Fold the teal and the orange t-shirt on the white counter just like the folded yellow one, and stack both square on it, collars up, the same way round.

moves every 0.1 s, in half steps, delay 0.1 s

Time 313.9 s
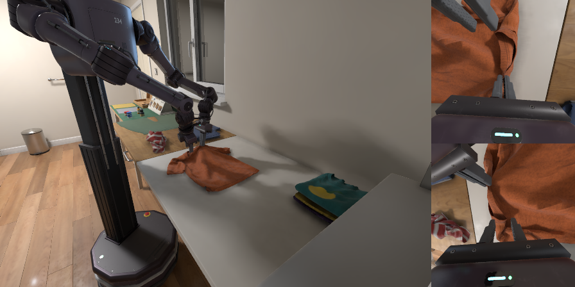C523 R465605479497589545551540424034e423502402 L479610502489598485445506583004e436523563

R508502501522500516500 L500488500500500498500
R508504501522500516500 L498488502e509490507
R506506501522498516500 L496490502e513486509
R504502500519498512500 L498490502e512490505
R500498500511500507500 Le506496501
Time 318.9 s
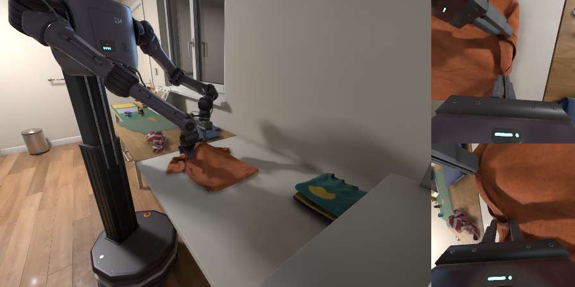C523 R459618487481573566541567438028e419514420 L480607503489598485445507583004e438521566

hold
R496496498500500500496
hold
R498498498500500500496
hold
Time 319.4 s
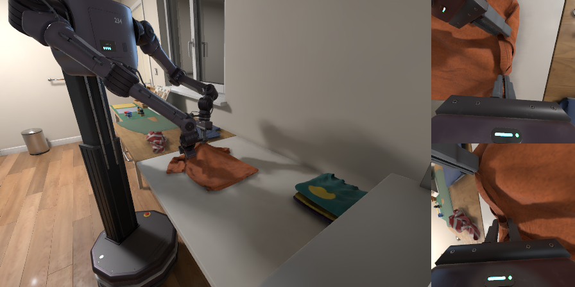C523 R459618487481573566541567438020e419514420 L480607503489598485445507583004e438521566

R496498500500500500496
hold
R494496499500500498497
hold
R496498498500500500497
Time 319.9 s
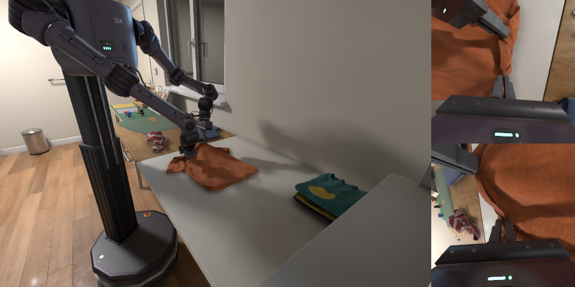C523 R459618487481573566541567438008e419514420 L480607503489598485445507583004e438521566

R498498498
hold
hold
R496496500502500500497
hold
